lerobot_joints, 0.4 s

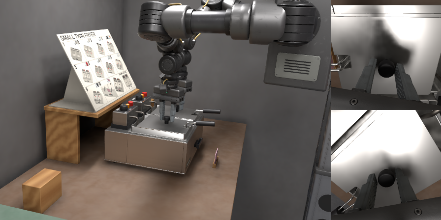R joints 98 8 -128 95 -53 5 -76, 510 -106 967, 0 0 -100, 95 -31 0, 33. L joints 88 8 -109 95 -71 -3 82, 483 64 966, 0 0 -100, 100 -8 0, 33. Torso joints 868. Base. Camera 0 1235 1378, 37 -88 -29, -91 -40 6
{"right_j1.pos": 98.4, "right_j2.pos": 7.8, "right_j3.pos": -127.9, "right_j4.pos": 94.9, "right_j5.pos": -52.8, "right_j6.pos": 5.4, "right_j7.pos": -76.0, "right_grip.pos": 30, "left_j1.pos": 88.0, "left_j2.pos": 7.7, "left_j3.pos": -109.2, "left_j4.pos": 94.5, "left_j5.pos": -70.6, "left_j6.pos": -3.3, "left_j7.pos": 81.6, "left_grip.pos": 30, "t1.pos": 868.2, "forward.pos": 0.0, "left.pos": 0.0, "turn_left.pos": 0.0}

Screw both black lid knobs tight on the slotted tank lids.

{"right_j1.pos": 98.9, "right_j2.pos": 7.3, "right_j3.pos": -128.8, "right_j4.pos": 95.2, "right_j5.pos": -51.9, "right_j6.pos": 5.7, "right_j7.pos": -129.3, "right_grip.pos": 30, "left_j1.pos": 88.0, "left_j2.pos": 7.7, "left_j3.pos": -108.9, "left_j4.pos": 94.5, "left_j5.pos": -71.0, "left_j6.pos": -3.5, "left_j7.pos": 135.5, "left_grip.pos": 30, "t1.pos": 867.7, "forward.pos": 0.0, "left.pos": 0.0, "turn_left.pos": 0.0}
